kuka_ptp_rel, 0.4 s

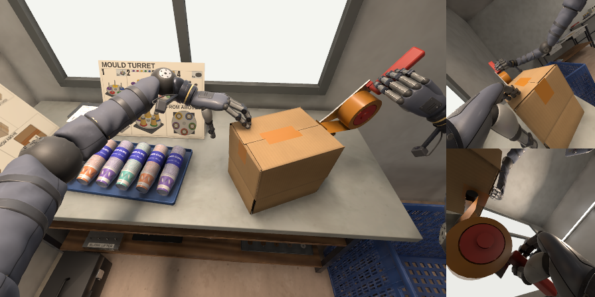R joints 50 36 5 43 126 -86 -150, 683 -399 1101, 89 45 4, -41 78 47, 16, tips 16 30 124, 20 62 125, 4 60 125, -12 58 120, -27 58 109. L joints 72 24 -67 59 129 -72 -71, 597 15 991, -11 -46 -88, 7 88 -47, 96, tips 15 11 124, 21 -104 125, 4 -105 125, -12 -105 122, -28 -102 103. Torso joints 679. Base. Head 4 46. Camera 129 5 1392, 70 4 -72, 6 -100 0

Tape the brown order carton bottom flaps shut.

R: PTP_REL {A1 -4.23, A2 -2.98, A3 4.11, A4 -1.68, A5 3.81, A6 2.62, A7 4.63}
R: GRIP(1.6)
L: GRIP(84.9)
